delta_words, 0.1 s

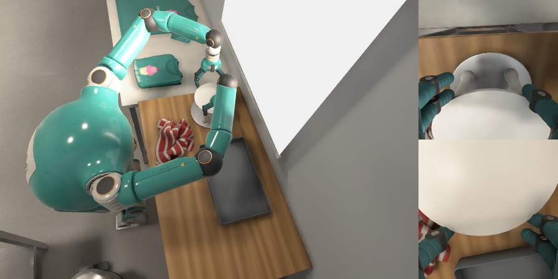R 138 942 650, -2 99 13, 99 1 11, 84, tips 0 -50 146, 12 53 147, -12 49 147. L 102 943 814, 2 99 -13, 99 1 17, 84, tips 0 51 146, 12 -50 147, -12 -50 147. Base. Camera 1059, 10 87 48, 99 -11 0

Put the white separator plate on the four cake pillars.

R left 2 away 3 tipaway 0 close 17t500505500i500492500m500497500 L down 2 near 4 tipaway 0 close 15t500497500i500500500m500504501 B500500500
